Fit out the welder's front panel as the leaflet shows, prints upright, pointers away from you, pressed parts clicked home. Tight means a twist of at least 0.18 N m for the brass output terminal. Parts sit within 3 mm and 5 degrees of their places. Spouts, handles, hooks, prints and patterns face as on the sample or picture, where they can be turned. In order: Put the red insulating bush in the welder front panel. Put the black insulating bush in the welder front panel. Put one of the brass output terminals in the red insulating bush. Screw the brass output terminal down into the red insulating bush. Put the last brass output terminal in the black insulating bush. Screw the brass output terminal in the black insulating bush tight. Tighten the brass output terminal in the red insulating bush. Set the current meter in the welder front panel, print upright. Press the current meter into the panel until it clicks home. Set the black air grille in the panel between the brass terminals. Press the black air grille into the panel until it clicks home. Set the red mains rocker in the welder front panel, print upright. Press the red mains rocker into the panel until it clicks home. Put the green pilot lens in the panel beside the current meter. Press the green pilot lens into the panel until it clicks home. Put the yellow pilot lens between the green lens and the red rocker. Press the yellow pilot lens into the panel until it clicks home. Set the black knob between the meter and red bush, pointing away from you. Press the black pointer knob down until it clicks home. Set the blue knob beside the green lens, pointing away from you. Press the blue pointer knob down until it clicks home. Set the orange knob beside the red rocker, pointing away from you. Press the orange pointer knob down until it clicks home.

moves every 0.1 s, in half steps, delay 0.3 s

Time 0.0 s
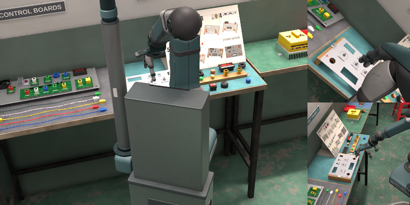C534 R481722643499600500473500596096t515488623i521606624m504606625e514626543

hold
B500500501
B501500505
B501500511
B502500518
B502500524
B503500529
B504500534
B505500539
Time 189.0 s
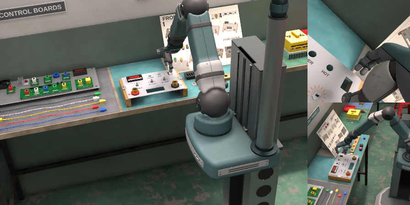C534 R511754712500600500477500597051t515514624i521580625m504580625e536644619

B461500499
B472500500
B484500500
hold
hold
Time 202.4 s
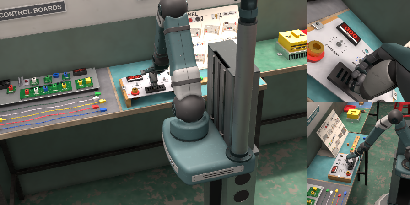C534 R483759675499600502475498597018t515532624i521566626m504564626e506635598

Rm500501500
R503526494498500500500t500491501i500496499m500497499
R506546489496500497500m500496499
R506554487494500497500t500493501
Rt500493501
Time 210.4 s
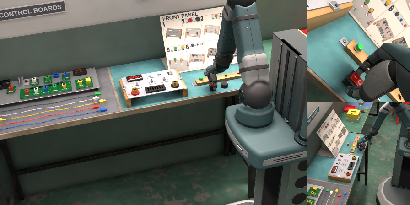C534 R552770687507600502472500596012t515529625i515567626m506544574e568639620

Rt501510497i502490497
Rm500500497
Rt501510497i501490498m500500497
Rm500500497
Rm500500497
hold
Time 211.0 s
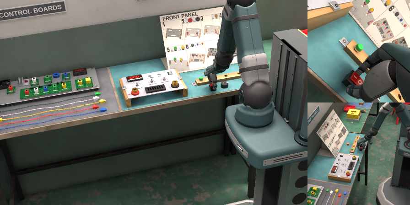C534 R552770686507600502472500596010t515530624i516566625m506544571e568639620

R502500500499508506500m500500497
R502502500498516512500
R504502501497524516500m500500497
R504502501497528520500
R504504501497530520500
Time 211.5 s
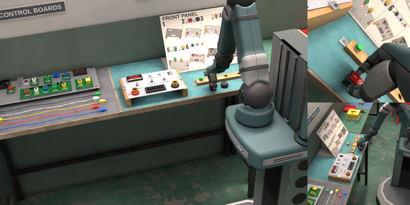C534 R552771687504600501475500597010t515530624i515566625m506544566e568639620

R504504499499530520500m500501498
R504504499499530520500
R505504497500530522500
R505504497503528521500
R505504497503526521500
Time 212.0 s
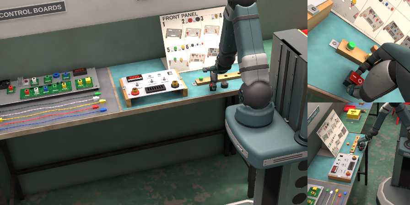C534 R552771687487599501500500600010t515530624i515566625m506544563e569640621

R505504497503526521500
R505504497505526521500
R505504495505524521500
R503506494507522519500
R503504496505518517500
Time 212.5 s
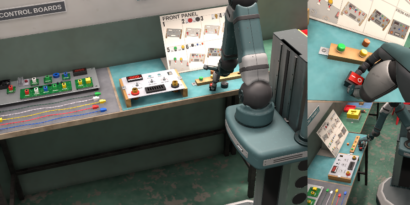C534 R552771687467594509527500596010t514530624i515566625m506545563e570640622

R503504496504514513500t502507499i501492498
R500502498503508507500t500502500i500497500
R500500498502502502500t500499500i500501500
Rt500497500i500503500
Rt500495500i500505500
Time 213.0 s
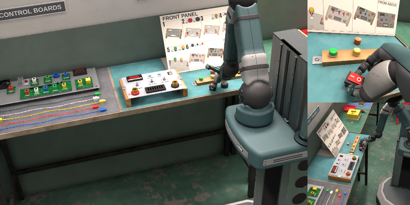C534 R553771686457588519540500591010t515530624i515567626m506545563e570642624

Rt500492500i500506500m500499505
Rt500494500i500503500m500499506
Rt501497500m500501507
R498494502499496496500t501499500m500500506
R495484507496486487500i500499500m500500505
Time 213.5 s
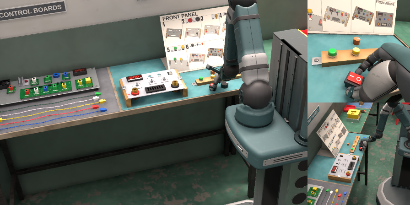C534 R553771686457588519541500591020t514523624i515573626m506544565e570642624

R492478511493478481500m500499504
R492478513491474478500m500500502
R492482513492472476500
R490486511494472477500
R490486509496470477500
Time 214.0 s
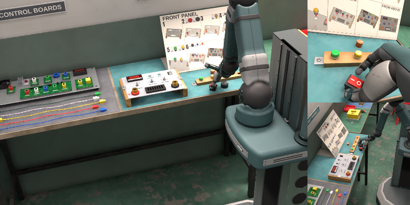C534 R552767688466594510528500596021t515522624i515573626m506543574e570639619

R489488508498470477500
R489490508500470478500
R489492506500468478500
R487492504502468478500
R487492504503468480500
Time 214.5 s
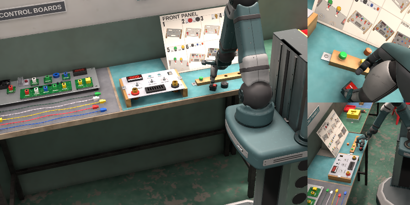C534 R550765690483599501504500600021t515522624i515573626m506544574e569637617

R488492502503468480500
R488494500503468480500
R488494498505468481500t500496500i500504500
R488494498507468481500
R487494496509468481500
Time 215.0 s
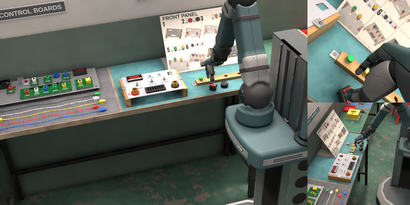C534 R548763691503600501475500597021t515522624i515573626m506544574e568637616

R487496492509468481500
R489498490511468480500
R492498489513468480500
R490498486513468482500
R491498482515470482500
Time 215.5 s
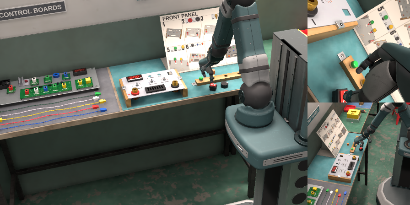C534 R546761690520597513446500584027t515518624i515576626m506544574e567636614

R493500481517470481500
R495500479519470481500
R494500477521472483500
R497500471521474483500
R499496467516480486500
